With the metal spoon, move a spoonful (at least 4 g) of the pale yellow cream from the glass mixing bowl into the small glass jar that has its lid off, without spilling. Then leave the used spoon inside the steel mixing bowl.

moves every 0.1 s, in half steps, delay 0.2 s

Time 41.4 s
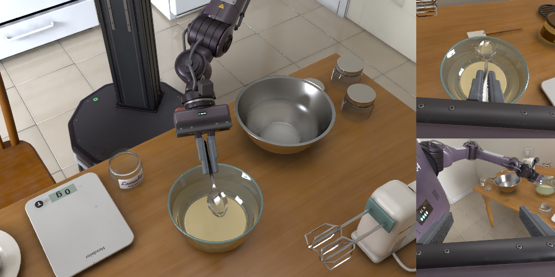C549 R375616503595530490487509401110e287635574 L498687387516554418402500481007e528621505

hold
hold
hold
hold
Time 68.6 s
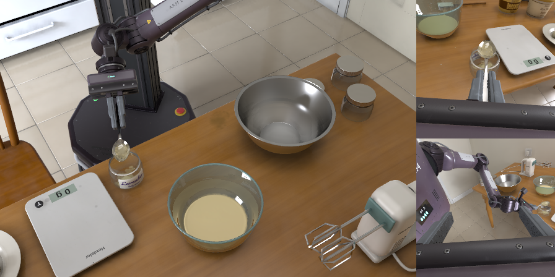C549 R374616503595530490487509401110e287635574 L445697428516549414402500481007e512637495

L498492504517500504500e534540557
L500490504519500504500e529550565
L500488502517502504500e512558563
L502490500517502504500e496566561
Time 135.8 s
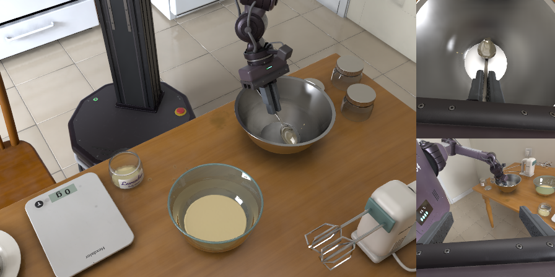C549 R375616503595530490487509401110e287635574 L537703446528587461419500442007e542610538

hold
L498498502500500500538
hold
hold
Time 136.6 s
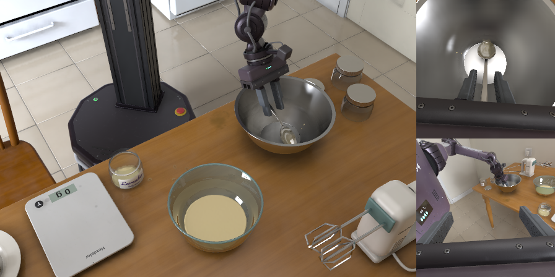C549 R375616503595530490487509401110e287635574 L536703446528587461419500441042e542610538

hold
hold
hold
L493474511500500500540
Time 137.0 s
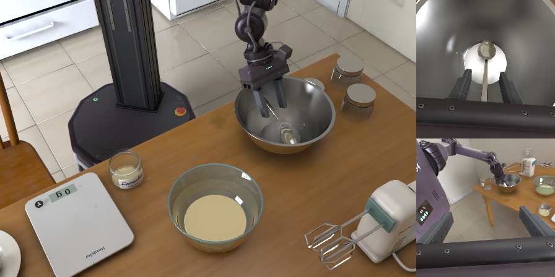C549 R375616503595530490487509401110e287635574 L536703446528587461419500441045e542610538

L486450519500500500540
L479430530502500502540e504510536
L472420539502500502540e502514538
L468414545502500502540
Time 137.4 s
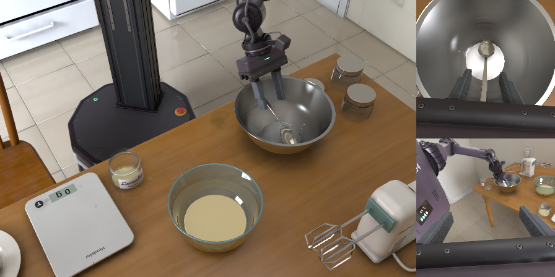C549 R375616503595530490487509401110e287635574 L533692451528588461419500442062e542611544

L467416548504500502540
L467424548506500503526e503488514
L467430548e501470510
Re498496500 L470442543504500502500e501452508
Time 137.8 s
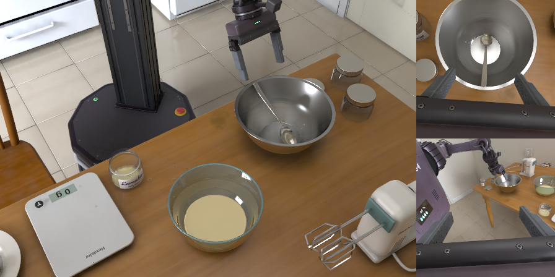C549 R375616503595530490487509401110e287635574 L526674461526589463419500442109e542612550

Re498496500 L475452535504500504500e499442506
L484472522e498462502
Le498484496
hold
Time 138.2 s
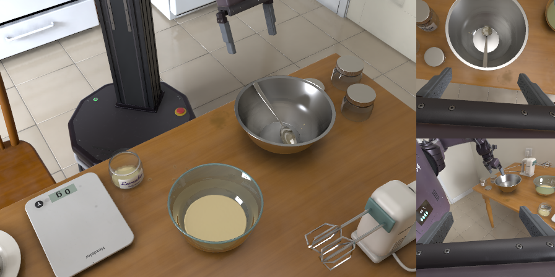C549 R375616504595530490487509401110e287635574 L522666467525590465419500442109e542602553

hold
L500498502500500500500
hold
hold
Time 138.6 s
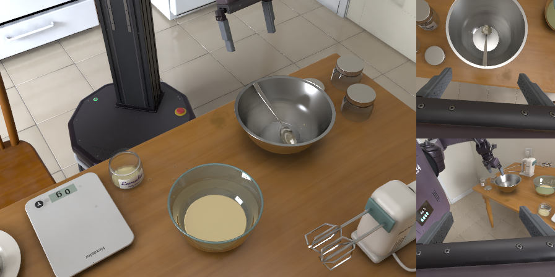C549 R375616503595530490487509401110e287635574 L522666467524591466419500442109e542602553

L498498502
hold
hold
hold
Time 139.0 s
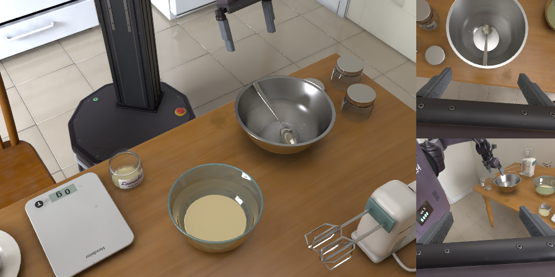C549 R375616503595530490487509401110e287635574 L522666467524591466419500442109e542602553

hold
hold
hold
hold
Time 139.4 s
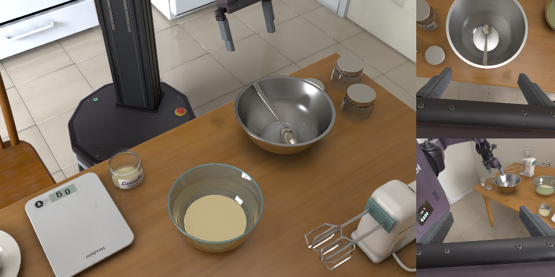C549 R375616503595530490487509401110e287635574 L521666467524591466419500442109e542602553

hold
hold
hold
hold
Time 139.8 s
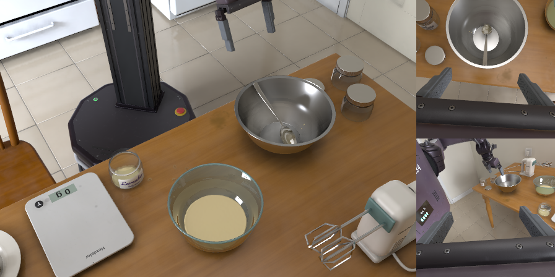C549 R375616503595530490487509401110e287635574 L522666467524591466419500442109e542602553

done
